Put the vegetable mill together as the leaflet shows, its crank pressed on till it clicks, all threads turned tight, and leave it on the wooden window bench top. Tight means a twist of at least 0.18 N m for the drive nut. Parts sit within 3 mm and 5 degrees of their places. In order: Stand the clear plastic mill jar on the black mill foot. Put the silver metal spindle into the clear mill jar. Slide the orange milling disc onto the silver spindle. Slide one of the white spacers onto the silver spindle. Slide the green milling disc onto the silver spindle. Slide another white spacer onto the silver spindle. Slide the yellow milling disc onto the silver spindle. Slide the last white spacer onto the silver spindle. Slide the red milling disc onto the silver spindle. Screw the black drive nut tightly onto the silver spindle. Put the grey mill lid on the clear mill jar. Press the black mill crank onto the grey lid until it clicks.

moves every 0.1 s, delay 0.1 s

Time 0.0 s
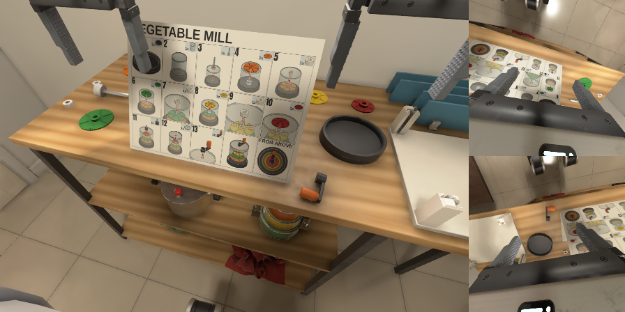C548 R544539312500600500402500522110e601496269 L450543336500600500402500522110e400483284 E512549

hold
R501503501498504501500
R503507504494509503500
R506511507490515505500
R507514509487521506500
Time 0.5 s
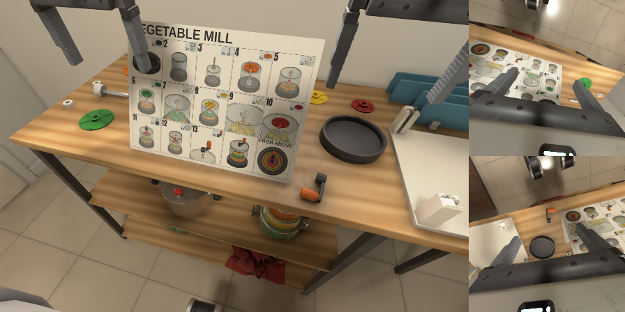C548 R545541313497600494405498531110e601498270 L450543336500600500402500522110e400483284 E512549

R508517511485525508500
R508518512485526509500
R507518513486527511500
R506518514486527513500e509519500
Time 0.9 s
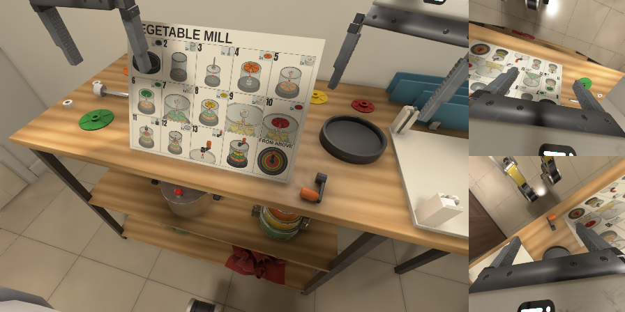C548 R548548318478595477423498564110e602504272 L450543336500600500402500522110e400483284 E512549

R506518515488527515500e511519497
R507517516490527515500
R507516517491527516500
R506516518493527517500
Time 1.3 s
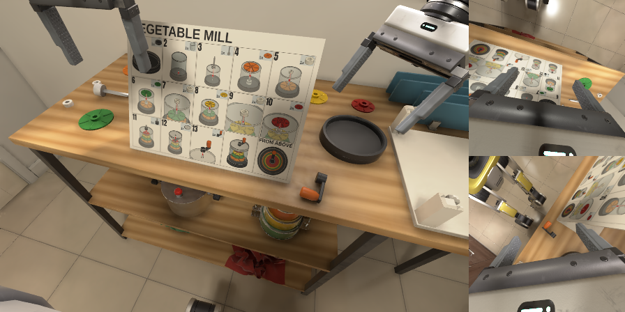C548 R551555325448582476456498590110e607513271 L450542336500600500402500522110e400483284 E512549

R507516519495527518500
R508516520497527519500
R508516521499527519500
R509515521501528518500e517521475
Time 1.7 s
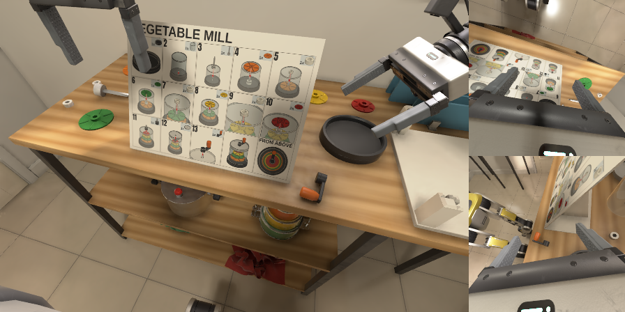C548 R554561332424565495492498600110e614524265 L450542336500600500402500522110e400483284 E512549

R509514521502526517500e514519475
R509513519503524516500e511521478
R508511516503520513500e508518482
R507507511503514509500e505513487
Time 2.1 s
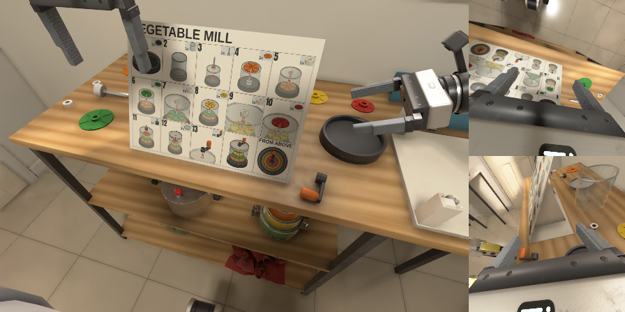C548 R558569342414541532535500594110e620534255 L450543336500600500402500522110e400483284 E512549

R504504507502508506500e502508494
hold
hold
hold
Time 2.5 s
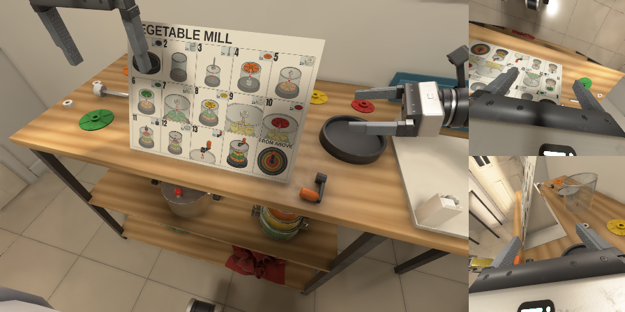C548 R560570344416534541544500590110e621538252 L450543336500600500402500522110e400483284 E512549

hold
R500496500e500495500 L500496500e500496500
R500489500e500488500 L500489500e500489500
R500482500e500482500 L500482500e500482500
R500478500e500478499 L500477500e500479500
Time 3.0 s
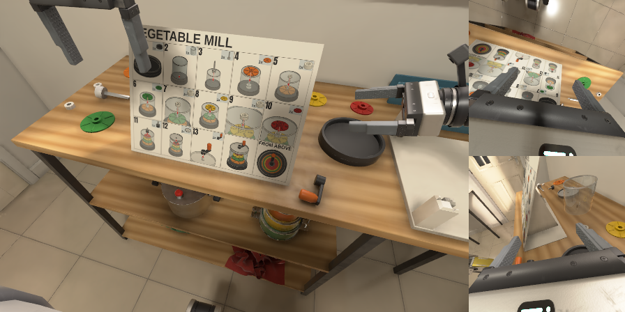C548 R560570344415534541544500590110e621538252 L450542336500600500402500522110e400484284 E512549

R500474500e501476499 L500473500e501477499
R500475500e501477499 L500476500e501478499
R500479499e500480499 L500479500e500480500
R500481500e500481499 L500481500e500480500
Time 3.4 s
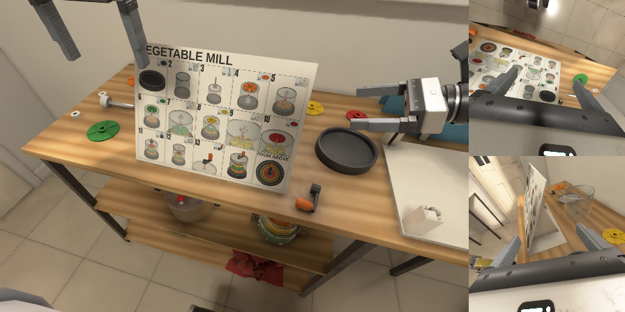C548 R560568344416534541544500590110e621537252 L450541336500600500402500522110e401484284 E512549

R500481500e500480500 L500481500e500480500
R499481500e500480500 L500481500e500480500
R499480500e500480500 L500480500e500480500
R500480500e500480500 L500480500e500480500
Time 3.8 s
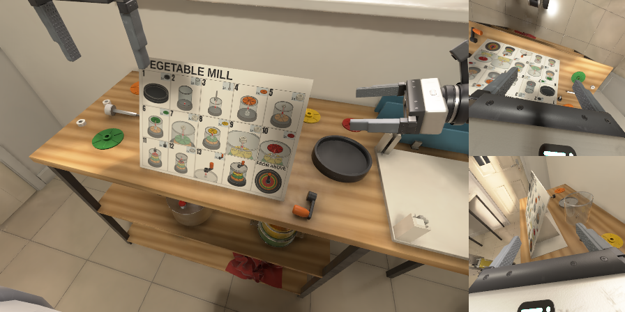C548 R560568344416534541544500590110e621537252 L450541336500600500402500522110e401482284 E512549

R500480500e500480500 L500480500e500480500
R500481500e500480500 L500480500e500480500
R500483500e500481500 L500484500e499481501
R500489500e500486500 L500490500e499485502
